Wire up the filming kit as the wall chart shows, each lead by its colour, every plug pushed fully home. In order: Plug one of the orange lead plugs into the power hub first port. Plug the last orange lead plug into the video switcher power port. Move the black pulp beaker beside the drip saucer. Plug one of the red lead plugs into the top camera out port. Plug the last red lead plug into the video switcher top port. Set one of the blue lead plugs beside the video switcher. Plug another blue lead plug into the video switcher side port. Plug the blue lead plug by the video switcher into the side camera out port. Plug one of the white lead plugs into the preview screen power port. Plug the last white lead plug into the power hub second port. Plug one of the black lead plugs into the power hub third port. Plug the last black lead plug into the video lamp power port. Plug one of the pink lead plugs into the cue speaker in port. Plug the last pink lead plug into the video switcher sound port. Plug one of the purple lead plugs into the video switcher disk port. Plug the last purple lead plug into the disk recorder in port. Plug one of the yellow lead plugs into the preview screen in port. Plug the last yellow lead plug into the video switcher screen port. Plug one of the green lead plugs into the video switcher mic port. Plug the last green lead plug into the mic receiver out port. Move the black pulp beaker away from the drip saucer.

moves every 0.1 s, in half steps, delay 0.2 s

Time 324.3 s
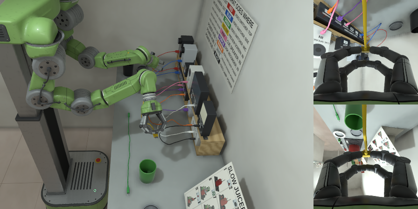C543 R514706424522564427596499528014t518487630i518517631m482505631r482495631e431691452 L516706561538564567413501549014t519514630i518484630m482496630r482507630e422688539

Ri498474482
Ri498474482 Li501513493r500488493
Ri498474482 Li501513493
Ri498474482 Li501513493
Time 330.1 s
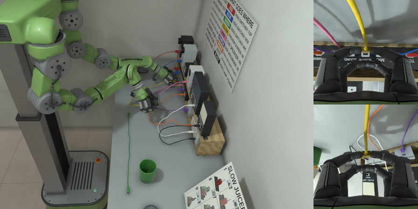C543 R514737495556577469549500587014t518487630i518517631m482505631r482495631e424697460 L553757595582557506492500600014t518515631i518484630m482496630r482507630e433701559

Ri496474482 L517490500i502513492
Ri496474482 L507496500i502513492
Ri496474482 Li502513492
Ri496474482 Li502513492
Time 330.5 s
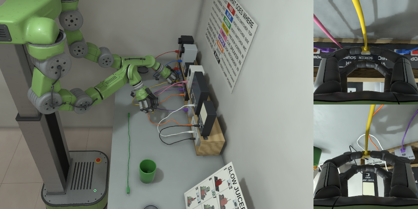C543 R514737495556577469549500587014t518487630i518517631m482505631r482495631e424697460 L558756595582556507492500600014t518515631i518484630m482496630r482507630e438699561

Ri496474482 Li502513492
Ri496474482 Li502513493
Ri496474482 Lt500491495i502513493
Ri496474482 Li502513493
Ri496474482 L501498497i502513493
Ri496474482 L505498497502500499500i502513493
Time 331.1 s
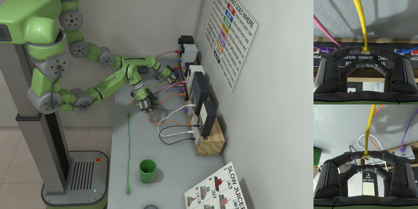C543 R514737495556577469549500587014t518487630i518517631m482505631r482495631e424697460 L558756595582556507492500600014t518515630i518484630m482496630r482507630e438699561

Ri496474482 L508498497i502513493
Ri496474482 L509496499i502513493
Ri496474482 L507498500i502513493
Ri496474482 L506498498i502513493
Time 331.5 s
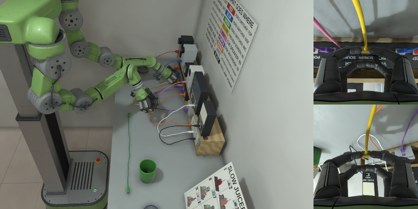C543 R514737495556577469549500587014t518487630i518517631m482505631r482495631e424697460 L560756595583556507492499600014t518515630i518484630m482496630r482507630e440699561

Ri496474482 L506496498499500496500i502513493
Rt501517488i496474482 L503494498501500487500i502513493
Ri496474482 L503492498502500482500t500490494i502516491m500515489r500485490
Ri496474482 L503492498503500479500t500488493i502519489m500518487r500483488
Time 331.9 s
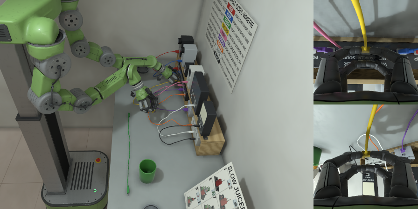C543 R514737495556576469549500587014t519487630i518517631m482505631r482495631e424697460 L560756595584553507492499600014t518515630i518484630m482496630r482507630e440700561

Rt499517489i496474482 L503492498502500482500t500486492i502521487m500520485r500480486
Ri496474482 L506492498t500485491i502523485m500522482r500478483
Ri496474482 Lt500483490i502526483m500524480r500476481
Ri496474482 Lt501481488i500527482m500526478r500474480
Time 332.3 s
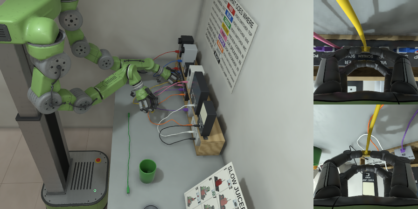C543 R514737495556577469549500587014t520487630i518517631m482505631r482495631e424697461 L560755595589544507492499600014t518515630i518484630m482496630r482507630e437703561

Ri496474482
Ri496474482
Ri496474482
Ri496474482
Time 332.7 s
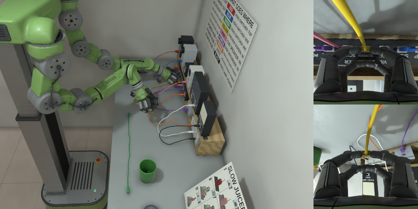C543 R514737495556576469549500587014t519487630i518517631m482505631r482495631e424697460 L561755595590544507492499600014t519514630i518484630m482497630r482506630e438703561

Ri496474482
Ri496474482 L506494498
Ri496474482 L509494499
Ri496474482 L511494498
Ri496474482 L513494498
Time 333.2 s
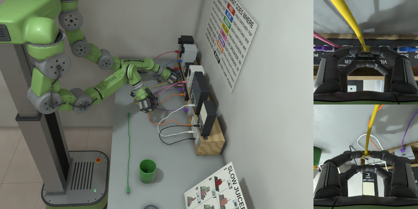C543 R514737495556576469549500587014t519487630i518517631m482505631r482495631e424697461 L561755595590544507492499600014t519514630i518484630m482497630r482506630e438703561

Ri496474482 L513494498
Ri496474482 L513494498
Ri496474482 L516494499
Ri496474482
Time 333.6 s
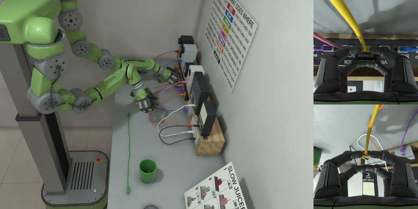C543 R514737495556576469549500587014t519487630i518517631m482505631r482495631e424697461 L561755595589544507492499600014t519514630i518484630m482497630r482506630e439703561

Ri496474482 L518492498
Ri497474482
Ri497474482
Ri497474482
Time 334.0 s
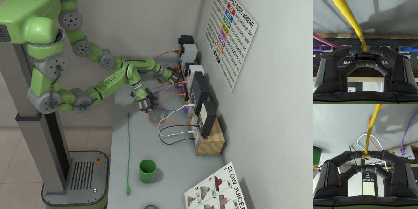C543 R514737495556576469549500587014t519487630i518517631m482505631r482495631e424697461 L562755595589544507492499600014t519514630i518484630m482497630r482506630e440702561

Ri497474482
Ri497474482
Ri497474482
Ri497474482 L508494497t499490494i500515492m500515490r500486491
Ri497474482 L501494497t500500501i500501500m500501500r500499500
Ri497474482 L498492497t500501500i500499500m500499500r500501500
Ri497474482 Lt500502500i500498500r500501500
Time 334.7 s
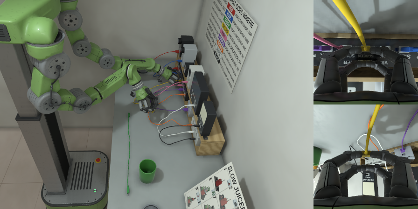C543 R514737495556576469549500587014t519487630i518517631m482505631r482495631e424697461 L562755595589544507492499600014t519515630i518484630m482496630r482506630e440702561

Ri497474482 L499494496t500502499i500498500m500499499r500501499
Ri497474482 Lt500502499i500497500m500498499r500502499
Ri497474482 Lt500503500i500495501m500497500r500502500
Ri497474483 Lr500502500
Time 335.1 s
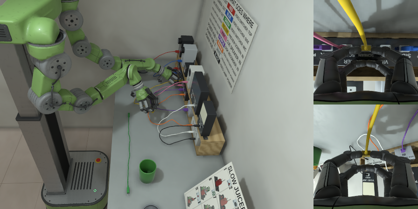C543 R514737495556577469549500587014t519487630i518517631m482505631r482495631e424697460 L562754595590543507492499600018t519518630i518483629m482494631r482509630e439703561

Ri497474483 Lt500501500i500495501
Ri497474482 Lt500498500i500495501
Rt499517488i497474482 Lt500497500
R500498500500498500500i497474482 L493496497
R508496504499494498500i497474482 L485490496i500496501
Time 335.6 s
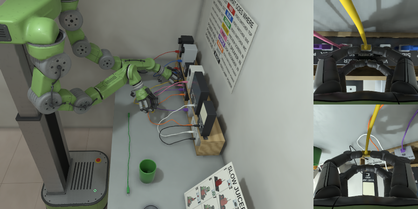C543 R514737495556577469549500587014t519487630i518517631m482505631r482495631e424697460 L562754595590543507492499600023t519520630i518480630m482492631r482511630e439703561

R519494514497490495500i497474482 L471478493
R531492525497482492500i497474482 L456460489501502502500i500501500
R543488534498476489500i497474482 L446446481500506507500i500504500m500495500r500505500
R550486538497472488500i497474482 L441434475499510513500i500505500m500491500
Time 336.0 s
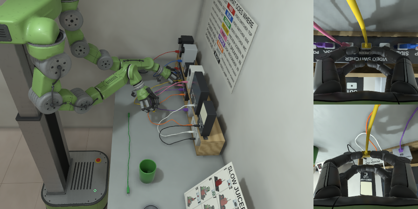C543 R516737496558575470545500589014t518487630i518517631m482505631r482495631e425697461 L559752594590543507492499600024t519517630i518477630m482492631r482511630e435704560

R557484541495468486500i497474482 L446430467498512518500i500505500r500505500
R561486543497468485500i497474482e512504507 L453432459499516523500e475470488
R567486544499468484500i497473482e523506513 L466440460500516522500
R571486544499468484500i497473482e529500514 L476454465501514519500e500486500
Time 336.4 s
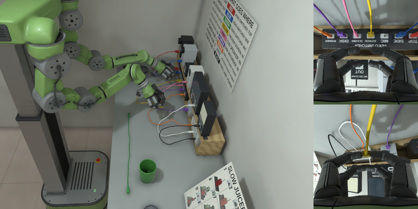C543 R527734505569570480528501596014t518487630i518517631m482505631r482495631e428698464 L548740589586551502498499600020t519517630i518481630m482485631r482516630e424702555

R573488542500468486500i497474482e516502506 L485468474500510514500t499500501e506482501
R573486540501470487500i497474482e537494516 L492480481500508510500
R569486533500476490500i497474482 L495488489
R558490521502484492500i497473482 L497494495499502503500
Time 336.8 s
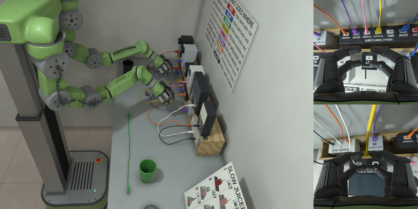C543 R545732516579561498503500600014t518487630i518517631m482505631r482495631e437697469 L542730582578563494508499600018t519517631i518483630m482483631r482517630e423697554

R542494512501490494500i497473482
R527496504i497474482
R514496500i497474482
R503498498502498499500i497473482
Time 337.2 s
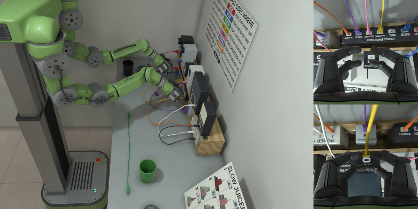C543 R556730521582557505493501600014t518487630i518517631m482505631r482495631e443695471 L541730581576564493509500600018t518517631i518483630m482483631r482517630e423696554

Ri497473482
Ri497473482
Ri497473482
R499498498i497473482
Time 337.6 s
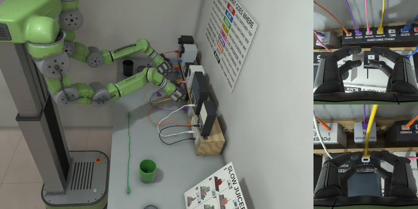C543 R558730521582557507492500600014t518487630i518517631m482505631r482495631e444695471 L541729581576564493509500600018t518517631i518483630m482483631r482517630e423696554

Ri497473482
Ri496473482
Ri496473482
Ri496473482
R498498497i496473482
R498498494i496473482
Ri496473482
Ri496473482
Ri496473482
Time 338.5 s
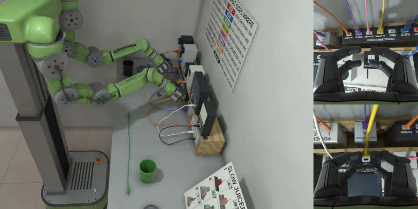C543 R558730521582557507492500600014t518487630i518517631m482505631r482495631e444695471 L541729581576564493509500600018t518517631i518483630m482483631r482517630e423696554

Ri496473482
R499498498t501517488i496473481m500473477r500527478
R504494499i496472480r500527477
R511490498i496472480m500472476
R521488498499500498500t499518488i496472480
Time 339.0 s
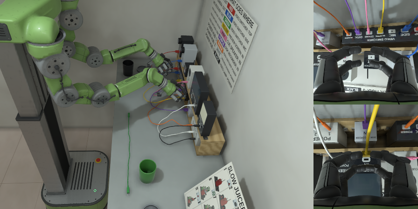C543 R558730521582557507492500600014t519487630i518517631m482505631r482495631e444695471 L541729581576564493509500600018t518517631i518483630m482483631r482517630e423696554

R523490499i496472480
R520492501i496472480
R512496499i496472480
Ri496472480
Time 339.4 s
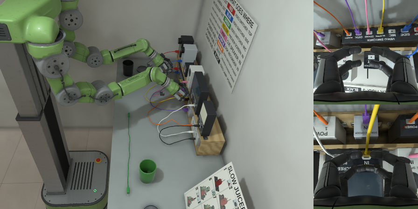C543 R562728521582557506492501600014t519487630i518517631m482504631r482495631e447693472 L541729581576564493509500600018t518517631i518483630m482483631r482517630e423696554

Ri496472480
R498496497i497472480
Ri497472480
Ri497472480
Ri497472480
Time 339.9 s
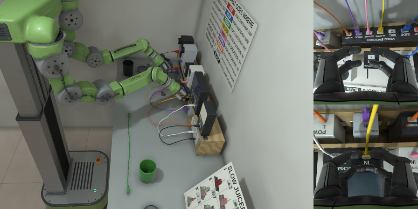C543 R564728521582557506492501600014t519487630i518517631m482504631r482495631e448692473 L541729581576564493509500600018t518517631i518483630m482483631r482517630e423696554

R499498498i497472480
R502498499499500498500i497472480
R506498501i497472480
R507498500497500499500i497472480
R506498498i497472480
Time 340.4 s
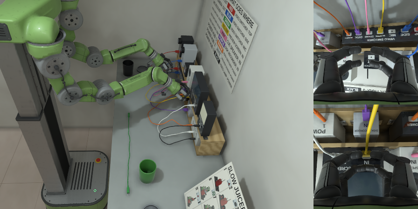C543 R564728521583556506492501600014t519487630i518517631m482504631r482495631e449692473 L541729581576564493509500600018t518517631i518483630m482483631r482517630e423696554

R506498498i497472480
R506498498502500499500i497472480
R503496498502500492500i497472480
R503494498503500483500i497472480
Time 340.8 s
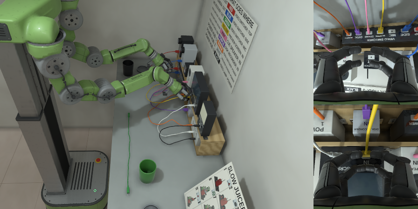C543 R566728521583556505492502600014t519487630i518517631m482504631r482495631e450691474 L541729581576564493509500600018t518517631i518483630m482483631r482517630e423696554

R502494499503500479500i497472480
R502492499503500479500i497472480
R505492497501500484500i497472480
R508494497i497472481
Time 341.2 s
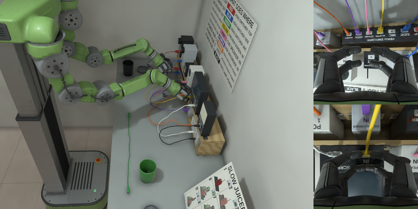C543 R566727521588547506492502600014t519487630i518517631m482504631r482495631e448694473 L541729581576564493509500600018t518517631i518483630m482483631r482517630e423696554

Ri497472481
Ri497472481
Ri497472481
Ri497472481
Ri497472481
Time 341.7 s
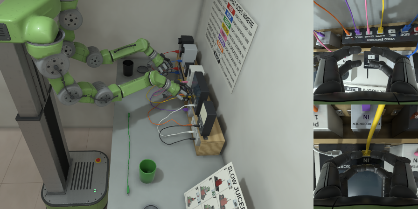C543 R567727521590543506492502600014t519487630i518517631m482504631r482495631e447695473 L541729581576564493509500600018t518517631i518483630m482483631r482517630e423696554

Ri497472481
Ri497472481
R508494497i497472481
R511494498499500498500i497472481
R513492498497500499500i497472481
R513492498i497472481
R516492499i498472481
R518494498i498472481
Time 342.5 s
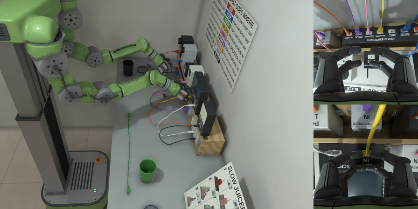C543 R567727521590544506492504600014t519487630i518517630m482504631r482495631e448695473 L541729581576564493509500600018t518517631i518483630m482483631r482517630e423696554

Ri498472481
R513494498
hold
hold
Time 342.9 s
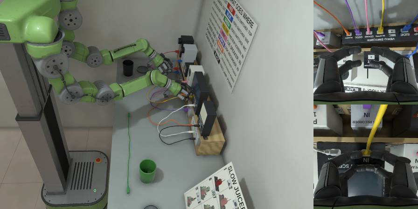C543 R568726521590544506492504600014t519487630i518517631m482504631r482495631e449694474 L541729581576564493509500600018t518517631i518483630m482483631r482517630e423696554

hold
R506494498t499514492i500477487m500478484r500522484
R501494497t500505497i500491496m500491495r500509495
R499496496t500499500i500500501m500499500r500501500
Rt500498500i500501500m500501500r500499500
